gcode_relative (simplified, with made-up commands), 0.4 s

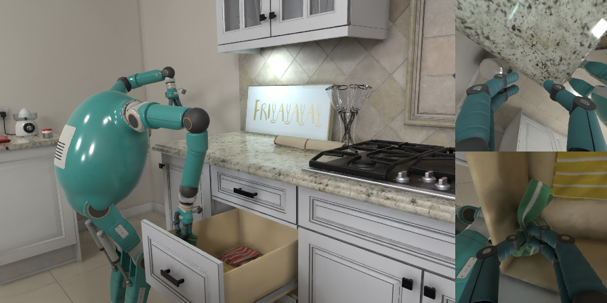R 126 -376 610, -3 32 -95, 6 -94 -33, 0, tips 0 -15 145, 12 2 145, -12 2 146. L 453 198 1067, 7 -13 -99, -82 -58 2, 40, tips 0 29 145, 12 -28 147, -12 -28 146. Base. Camera -569 -1666 1242, 58 79 -19, 80 -60 -3

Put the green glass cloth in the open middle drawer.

T1 G91 G1 X2.5 Y2.0 Z-11.7 A2.4 B4.5 C0.0 S0.0
